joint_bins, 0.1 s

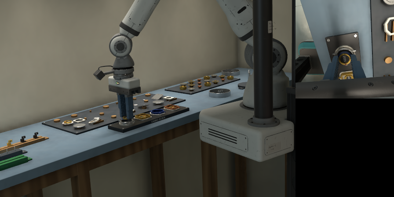R joints -57 26 120 0 35 142, 302 378 38, 0 0 -100, 99 11 0, 26. Torso joints 486. Camera -1034 1130 454, 82 -52 -23, -54 -84 -6

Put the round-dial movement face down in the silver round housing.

128 128 128 128 128 128 56 128
